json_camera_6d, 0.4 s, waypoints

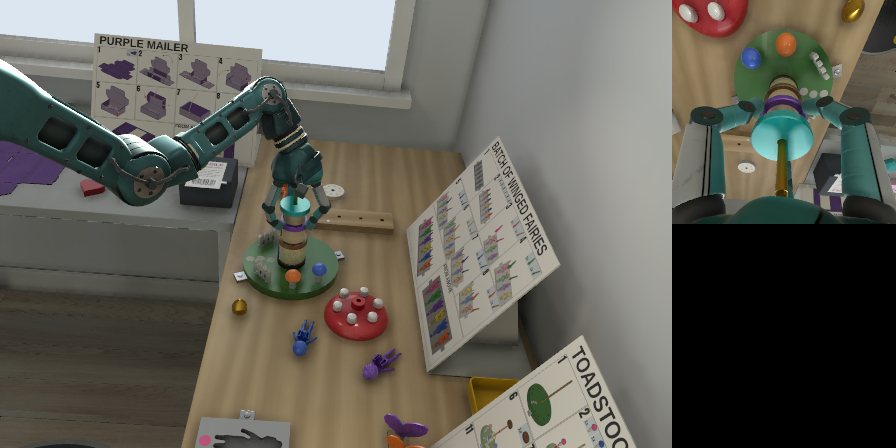R -83 -12 1139, -10 81 58, -92 -29 25, 51, tips 0 -35 152, 28 16 152, -29 17 152. Base. Camera 785, 10 -81 -58
{"arm": {"position": [-0.083, -0.012, 1.139], "rotation": [-0.372, 0.509, -0.776, -0.923, -0.289, 0.253], "gripper": 0.051, "thumb": [0.000, -0.035, 0.152], "index": [0.028, 0.016, 0.152], "middle": [-0.029, 0.017, 0.152]}, "base": [0.000, 0.000, 0.000]}

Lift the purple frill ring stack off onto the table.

{"arm": {"position": [-0.079, -0.035, 1.122], "rotation": [-0.372, 0.510, -0.776, -0.923, -0.289, 0.253], "gripper": 0.035, "thumb": [0.000, -0.018, 0.147], "index": [0.009, 0.006, 0.144], "middle": [-0.007, 0.004, 0.143]}, "base": [0.000, 0.000, 0.000]}
